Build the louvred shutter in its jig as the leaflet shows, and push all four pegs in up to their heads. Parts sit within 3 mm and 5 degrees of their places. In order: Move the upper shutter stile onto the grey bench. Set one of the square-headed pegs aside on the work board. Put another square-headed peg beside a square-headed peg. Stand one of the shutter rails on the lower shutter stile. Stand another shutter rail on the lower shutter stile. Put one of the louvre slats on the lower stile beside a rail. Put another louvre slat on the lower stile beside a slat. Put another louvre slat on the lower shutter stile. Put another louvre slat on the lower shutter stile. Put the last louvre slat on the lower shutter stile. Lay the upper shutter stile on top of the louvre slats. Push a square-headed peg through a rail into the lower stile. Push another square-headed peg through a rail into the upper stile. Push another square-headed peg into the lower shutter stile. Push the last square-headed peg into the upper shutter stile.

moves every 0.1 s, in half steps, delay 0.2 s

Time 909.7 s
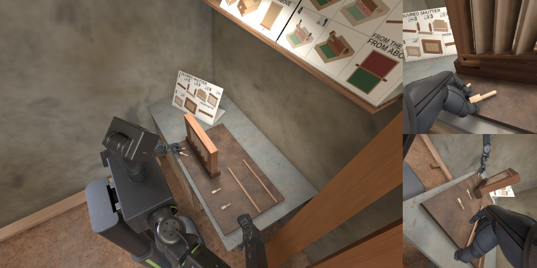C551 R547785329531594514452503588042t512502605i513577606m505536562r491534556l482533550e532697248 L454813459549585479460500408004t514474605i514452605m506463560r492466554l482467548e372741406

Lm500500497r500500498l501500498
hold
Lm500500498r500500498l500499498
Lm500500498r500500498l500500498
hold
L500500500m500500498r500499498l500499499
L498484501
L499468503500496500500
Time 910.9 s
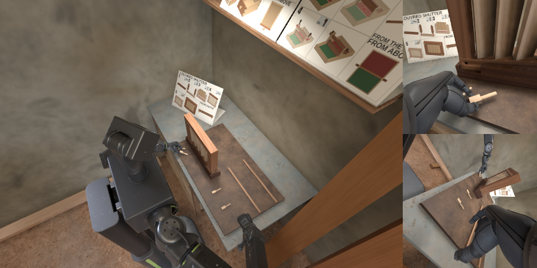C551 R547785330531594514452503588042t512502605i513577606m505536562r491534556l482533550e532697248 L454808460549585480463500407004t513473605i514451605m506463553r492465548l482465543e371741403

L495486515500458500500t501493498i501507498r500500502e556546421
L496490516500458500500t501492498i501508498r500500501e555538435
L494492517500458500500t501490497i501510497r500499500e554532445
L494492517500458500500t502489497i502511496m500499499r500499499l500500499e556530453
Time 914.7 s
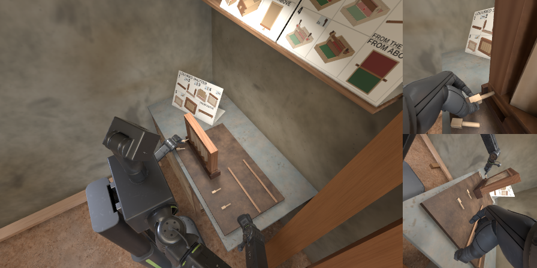C551 R547785329531594514452503588042t512502605i513577606m505536562r491534556l482533550e532697248 L458801475549584524547498412004t513474605i513451605m506463556r492465549l482466545e399759384

L526500517e499500542
L525500515e502500538
L520498511e503498529
Le503498517
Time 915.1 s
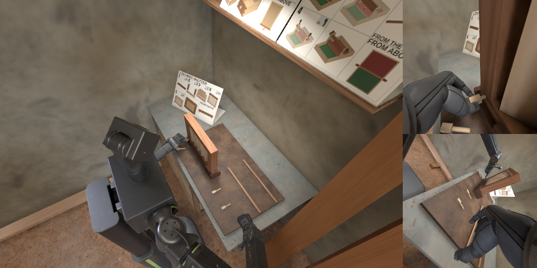C551 R547785329531594514452503588042t512502605i513577606m505536562r491534556l482533550e532697248 L463801478549584524547498412004t513474605i513451605m506463556r492465549l482466545e399759391

hold
Lt502493498r500500501
Lt502492498i501507498
Lt502490497i501508497m500500499r500500499l501499499
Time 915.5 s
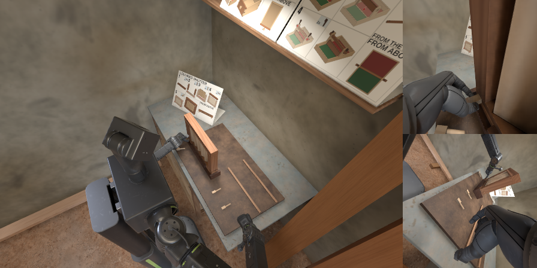C551 R547785329531594514452503588042t512502605i513577606m505536562r491534556l482533550e532697248 L464801479549584524547498412004t513473605i513451605m506463556r492465549l482466545e399759394

Lt501495499i501504499r500500499l500500499
Lt500501500i501500500m500500501l500501500
Li500499500m500500501l500500501
Lt500502500i499498500l500500501
Lt500502500i499498500
Lt500503500i499497500
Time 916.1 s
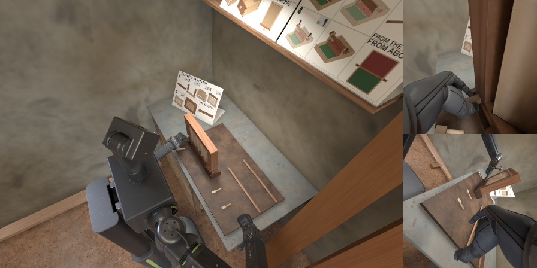C551 R547785329531594514452503588042t512502605i513577606m505536562r491534556l482533550e532697248 L465801479549584524546498411006t513475605i513449605m506462556r492465549l482466545e400759395

Lt500504500i500494500m500500502r500500502l500500501
Lm500501503r500500503l501501503
Lm499501504r500500503l501501503
Lm499501503r500500503
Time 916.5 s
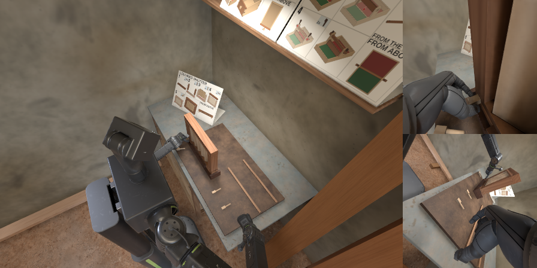C551 R547785329531594514452503588042t512502605i513577606m505536562r491534556l482533550e532697248 L465801479549584524546498411012t512478605i513445605m506463557r492465550l481466546e400759395

L491498496m500500503l500500502e487496501
L475494489m500500502e465488504
L463490480r500500501e449482500
L456488477e449480488
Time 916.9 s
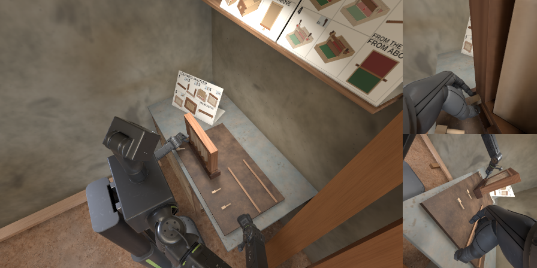C551 R547785329531594514452503588042t512502605i513577606m505536562r491534556l482533550e532697248 L464801479549584524547498412013t512479605i513443605m505464561r492465553l482467549e399759395

L463490480r500501501e461484485
L477494488e480492489
Lr500501501e493498495
hold
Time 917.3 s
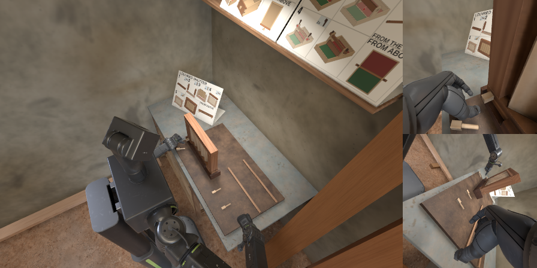C551 R547785329531594514452503588042t512502605i513577606m505536562r491534556l482533550e532697248 L457799475550583524547498411014t512479605i513442605m505464562r492466554l482467550e391756393

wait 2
L497500499
hold
L496500498
hold
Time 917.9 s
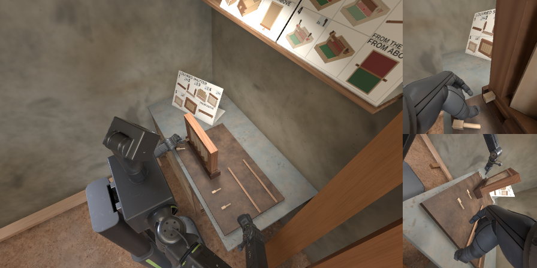C551 R547785329531594514452503588042t512502605i513577606m505536562r491534556l482533550e532697248 L457799475549584524546498411014t512479605i513442605m505464562r492466555l482467550e390755393

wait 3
L498500501501502502500
L497498506502508508500
L494496513503518517500e492494521
L490492522502528527500e489490532
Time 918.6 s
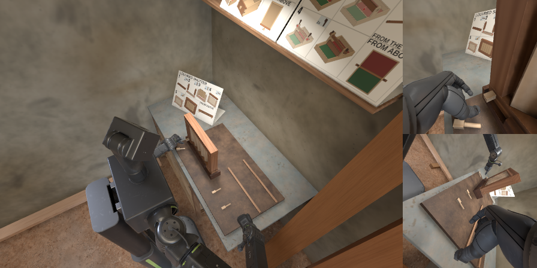C551 R547785329531594514452503588042t512502605i513577606m505536562r491534556l482533550e532697248 L457799475549584524546498411014t512479605i513442605m505464562r492466555l482467550e389755393

L486488531503538537500e486486543
L484484537505550548500e482482557
L481478543507560556500e478476566
L479472552509568562500e479470575
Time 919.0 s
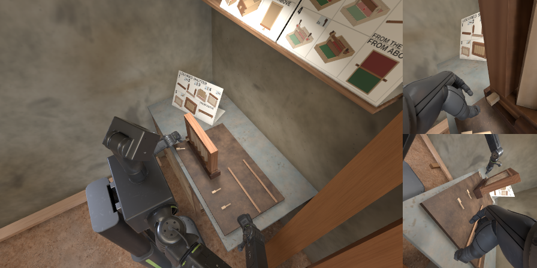C551 R547785329531594514452503588042t512502605i513577606m505536562r491534556l482533550e532697248 L455798479537591518528507404014t512479605i513442605m505464562r492466555l482467550e388754398

L478462557510576568500e478462582
L478452561510582573500e481454587
L480442565512588576500e482446589
L482432568514590580500e487440589
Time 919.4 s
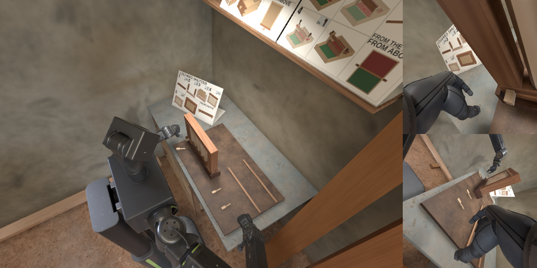C551 R547785329531594514452503588042t512502605i513577606m505536562r491534556l482533550e532697248 L450793488505599514480515403014t512479605i513442605m505464562r492466555l482467550e384749411

L485424569517592580500e491436588
L491416568518594578500e494430585
L498410564517592576500e497428578
L502408559516588572500e503428572
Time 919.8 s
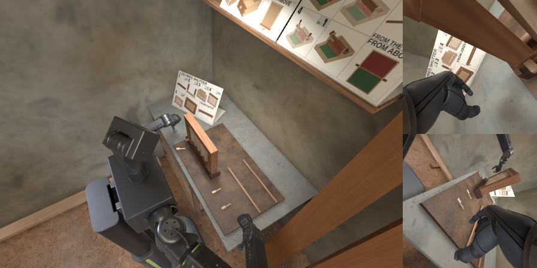C551 R547785329531594514452503588042t512502605i513577606m505536562r491534556l482533550e532697248 L447781501469590532428500431014t512479605i513442605m505464562r492466555l482467550e382738427

L508408553518584566500e507430563
L513412546516578560500e509434555
L518418538515570554500e509438548
L518428531514562548500e513446541
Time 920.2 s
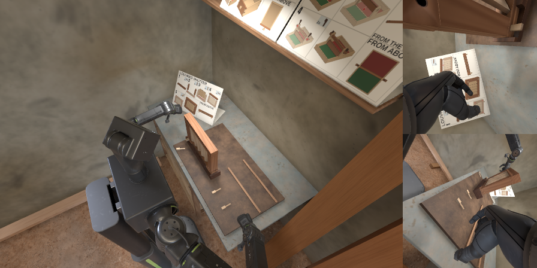C551 R547785330531594514452503588042t512502605i513577606m505536562r491534556l482533550e532697248 L447764513460568561409467476014t512479605i513442605m505464562r492466555l482467550e382725440

L517440525511550538500e509454532
L515452517510538529500e509464523
L510466508507526519500e506476515
L505482504503514510500
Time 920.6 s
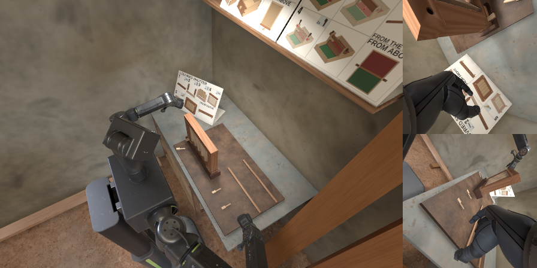C551 R547785330531594514452503588042t512502605i513577606m505536562r491534556l482533550e532697248 L451751519469552580418443505014t512479605i513442605m505464562r492466555l482467550e384715448

L500492500
hold
hold
hold
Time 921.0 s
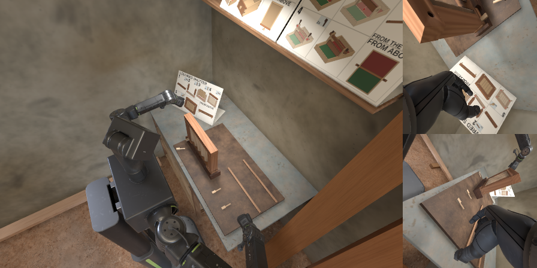C551 R547785329531594514452503588042t512502605i513577606m505536562r491534556l482533550e532696248 L452748520473548583422438510014t512479605i513442605m505464562r492466555l482467550e384712449

hold
hold
L500496496
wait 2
L499498498
hold
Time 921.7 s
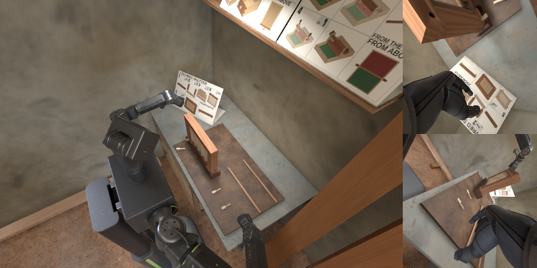C551 R547785329531594514452503588042t512502605i513577606m505536562r491534556l482533550e532696248 L453748520473548583422438510014t512479605i513442605m505464562r492466555l482467550e384712449

hold
L498512492496508498500
L496528486491518496500
L493540472484526496500
L491544461481530495500
L491544452480532493500
L490546448478534494500
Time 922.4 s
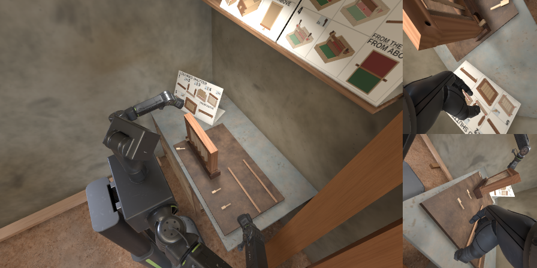C551 R547785330531594514452503588042t512502605i513577606m505536562r491534556l482533550e532696248 L453752518481553583423440520014t512479605i513442605m505464562r492466555l482467550e383714447

L490546443477536493500
L490546443477536493500
L490546443477536493500
L490548443475536494500
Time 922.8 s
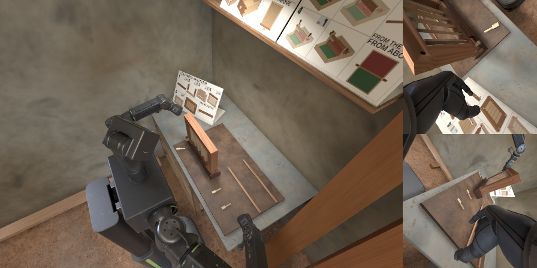C551 R547785329531594514452503588042t512502605i513577606m505536562r491534556l482533550e532696248 L452761509500564577427447544014t512479605i513442605m505464562r492466555l482467550e378718442

L491548445475536494500
L491548445475536494500
L491548445477536493500
L491548445477534493500
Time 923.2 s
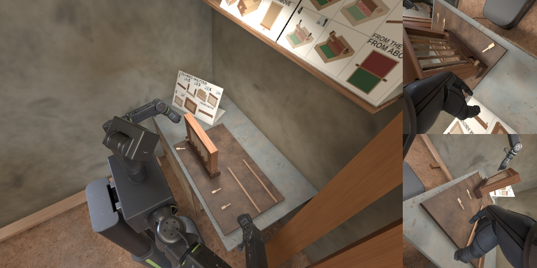C551 R547785329531594514452503588042t512502605i513577606m505536562r491534556l482533550e532697248 L451770498519574565438458566014t512479605i513442605m505464562r492466555l482467550e375720438

L491546445477534493500
L491546445475536494500
L491548445475536494500e510498513
L494548446478536494500e511492519
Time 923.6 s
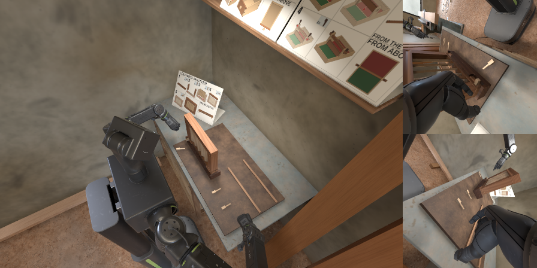C551 R547785329531594514452503588042t512502605i513577606m505536562r491534556l482533550e532697248 L450779488535581548453471583014t512479605i513442605m505464562r492466555l482467550e375723436

L491550445478536494500e515486526
L492550447477536493500e522488529
L493552448478534494500e530490531
L494552455479530496500e535498528
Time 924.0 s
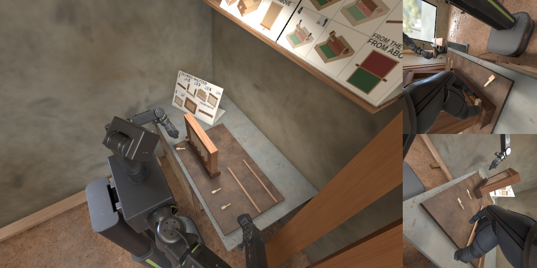C551 R547785329531594514452503588042t512502605i513577606m505536562r491534556l482533550e532697248 L449788478546584527473485595014t512479605i513442605m505464562r492466555l482467550e377723438

L494554466486522496500e536514518
L494554478492514498500
L496538489
L499518494497502499500
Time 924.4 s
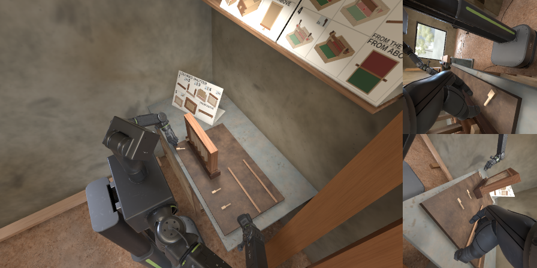C551 R547785330531594514452503588042t512502605i513577606m505536562r491534556l482533550e532696248 L448798469552585506491498600014t512479605i513442605m505464562r492466555l482467550e383722443

hold
L499500498500500500500
hold
L499502498
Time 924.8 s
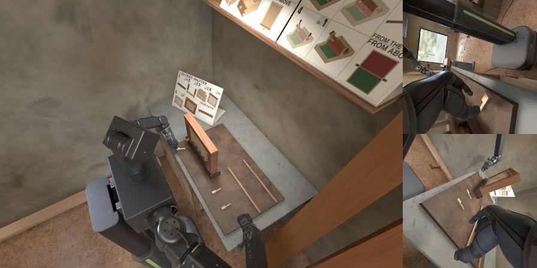C551 R547785329531594514452503588042t512502605i513577606m505536562r491534556l482533550e532696248 L448803468553585503494500600014t512479605i513442605m505464562r492466555l482467550e386726442

L499518498501502502500
L498538497e523518503
L498548497e528520504
L499546498e527520503
L499528498
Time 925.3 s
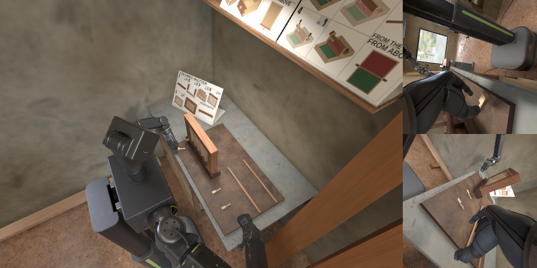C551 R547785329531594514452503588042t512502605i513577606m505536562r491534556l482533550e532696248 L448806468553585503495500600014t512479605i513442605m505464562r492466555l482467550e387728442

L499512498
hold
hold
Lt500496500i499503500
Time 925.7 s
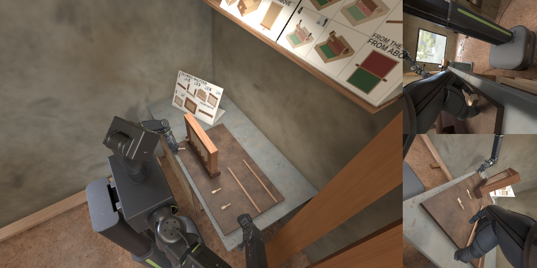C551 R547785330531594514452503588042t512502605i513577606m505536562r491534556l482533550e532697248 L448813467553585503495500600014t512479605i513442605m505464562r492466555l482467550e391730443

Lt500494500i500505500
Li500505500
Lt500495500i501506500
Lt500495500i500506500
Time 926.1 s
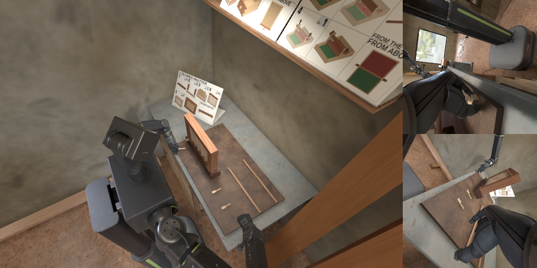C551 R547785329531594514452503588042t512502605i513577606m505536562r491534556l482533550e532697248 L448813467553585503495500600008t512475605i513445606m505464562r492466555l482467550e391730443

Lt500495500i501506500
Lt501497499i501504499
Lt501493497i501508497m500500499r500500499l500500499
Lt501489496i502512495m500500497r500500497l501500498
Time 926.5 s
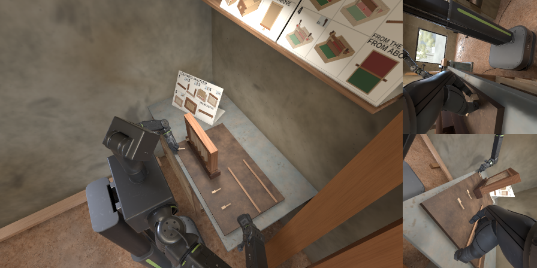C551 R547785329531594514452503588042t512502605i513577606m505536562r491534556l482533550e532697248 L448812467553585503495500600004t512472605i513449607m505464562r492466555l482467550e391730443

Lt501491497i502509497
Lt500494498i501505498m500500497l501500498
L497500499m500500497r500500498l500500498
hold
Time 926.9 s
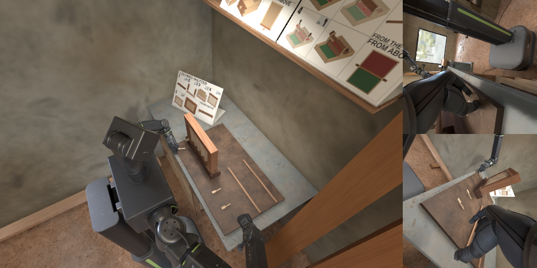C551 R547785329531594514452503588042t512502605i513577606m505536562r491534556l482533550e532697248 L448813467553585503495500600003t513472604i513450605m505464559r492466553l483467548e391730443

Lr500499498l500499499
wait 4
L499496498
L499478498
L500456500
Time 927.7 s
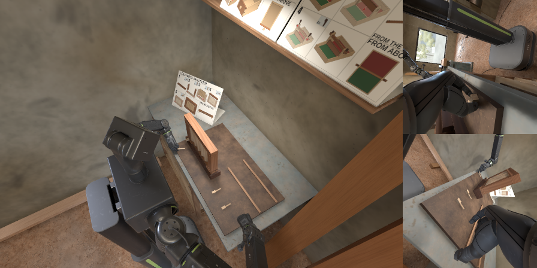C551 R547785329531594514452503588042t512502605i513577606m505536562r491534556l482533550e532697248 L447813467553585503495500600003t512472604i513449605m505463557r492466550l482466546e391730443

L501430502500494500500
L503410501500486500500t502494499i501506499l500500499
L504392502499478498500t502493498i501508498m500499499r499499499
L508380502499476498500t501492498i501509498m500499498
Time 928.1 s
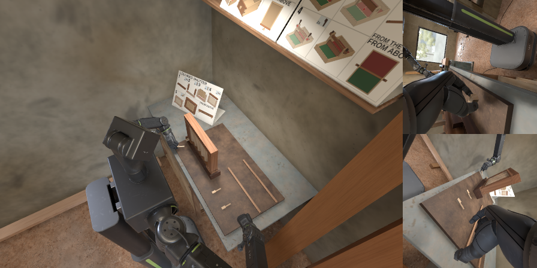C551 R547785330531594514452503588042t512502605i513577606m505536562r491534556l482533550e532697248 L448804468552585505492499600003t512472604i513449605m505463557r492466550l482466546e387725444

L511372503499474498500t501490497i501510497m500500498r500499498l500499498e443436485
L511370503499472498500t501489496i502511496m500500498e445470465
L509370504499470498500t501488496i502512495m500500498r500499498e448492454
L506370506499470498500e459500457
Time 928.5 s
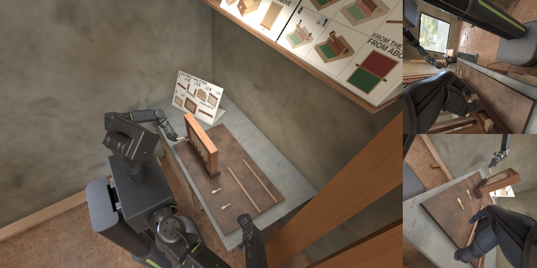C551 R547785330531594514452503588042t512502605i513577606m505536562r491534556l482533550e532697248 L449783469551585512477499597003t513472604i513450606m505463555r492465549l482466544e376711444

L507378508500472500500e472510463
L510390508500474500500i502511496e483510475
L519416512500480500500e496506493
L522440515499486498500e505496509
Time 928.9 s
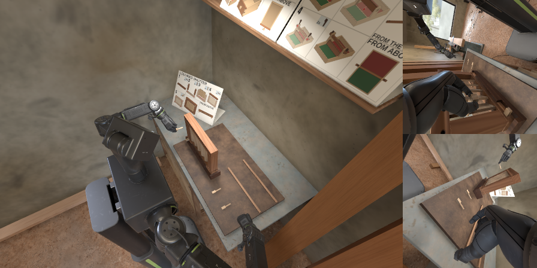C551 R547785329531594514452503588042t512502605i513577606m505536562r491534556l482533550e532697248 L451760470548585522460499592003t513472604i513450605m505463553r492464547l482465543e368710437

L518468511499492498500e507494512
L509486504t501492498i501508498
Lt500495499i500505499
Lm500500501r500501501l500500501
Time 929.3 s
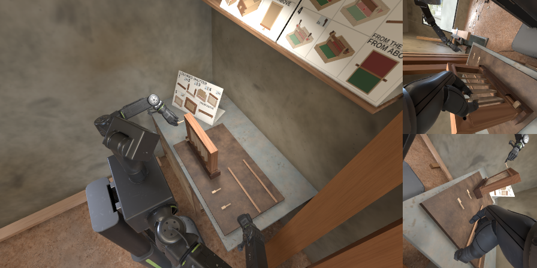C551 R547785330531594514452503588042t512502605i513577606m505536562r491534556l482533550e532697248 L454751472546585525453500588003t513472604i513450605m505463553r492464547l482465543e368710437

Li501506498m500500502r500501502
L497498499
L497498502501504497500
L497498502499508494500
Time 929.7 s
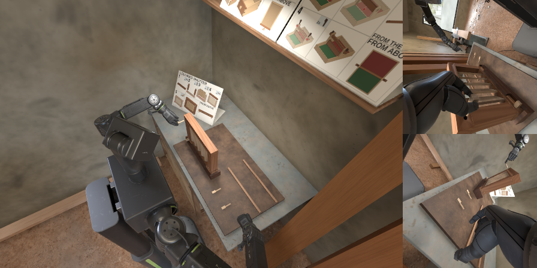C551 R547785329531594514452503588042t512502605i513577606m505536562r491534556l482533550e532697248 L455750472546585525452500588003t513472605i513450605m506463554r492465549l482465544e368710437

L502498503
L507498505498504497500m500500501l501501501
L510498506
L510500506
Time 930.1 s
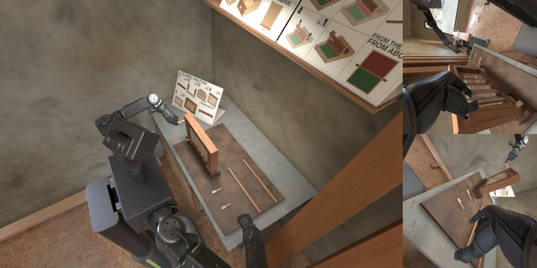C551 R547785329531594514452503588042t512502605i513577606m505536562r491534556l482533550e532697248 L455750473549584523456502590004t513472605i513450605m506463555r492465549l482465544e369711438

L510500506
L512498505
L516498507
L519498510
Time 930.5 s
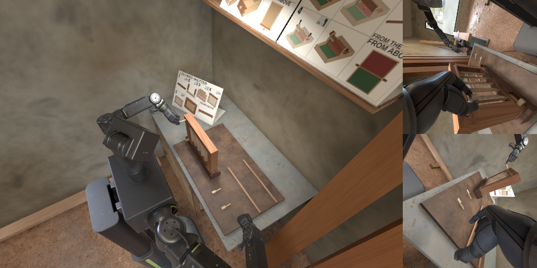C551 R547785330531594514452503588042t512502605i513577606m505536562r491534556l482533550e532697248 L457750475550584522456502590004t513472605i513450605m506463556r492465549l482466545e371710440

L524498514
L527498514
L527498514e523478528
L524498514
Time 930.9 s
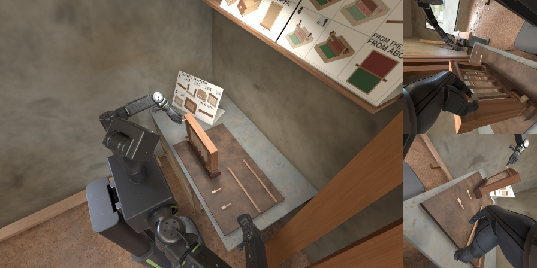C551 R547785329531594514452503588042t512502605i513577606m505536562r491534556l482533550e532697248 L461750477550584522456502590004t513472605i513450605m506463556r492465549l482466545e374709443

L516498507
hold
hold
hold
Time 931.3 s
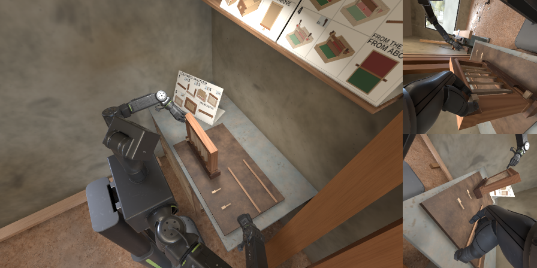C551 R547785330531594514452503588042t512502605i513577606m505536562r491534556l482533550e532696248 L465750479549584522456502590003t513472605i513449605m506463556r492465549l482466545e377706447

Lt500497499i500503499
Lt499500500i500501500
L499498498t500501500i500499500
Lt500502500i500498500
Lt500502500i500498500
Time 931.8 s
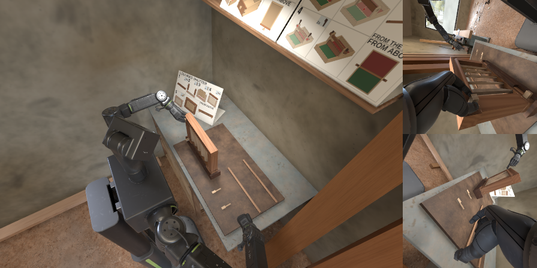C551 R547785329531594514452503588042t512502605i513577606m505536562r491534556l482533550e532696248 L465750479550584522456502590005t513473605i513449606m506463556r492465549l482466545e377706447

Lt500503500i500497500
Lt500505500i499495500m500500502r500500502l500500501
Lm500501504r500501504l500501503
Li500498500m500501504r500501504l500501503
